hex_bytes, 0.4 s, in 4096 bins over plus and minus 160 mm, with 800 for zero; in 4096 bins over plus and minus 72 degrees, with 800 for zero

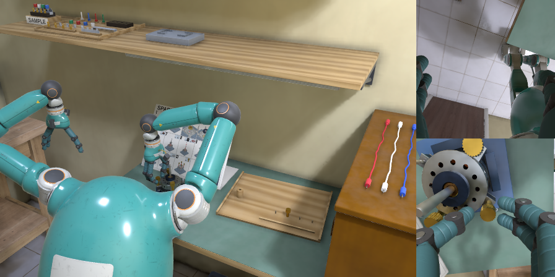R -198 835 1276, 7 100 1, -64 5 -77, 27, tips 0 -22 145, 12 22 147, -12 21 147. L -564 720 1312, 0 100 0, 98 0 -22, 126, tips 0 75 145, 12 -74 147, -12 -74 147. Camera 1815, 0 46 89, 100 0 0

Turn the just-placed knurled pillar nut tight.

7E88157FB9348BA804C8F8008008008008008008008008007FF7FF800800800800000800800800800800800800800800
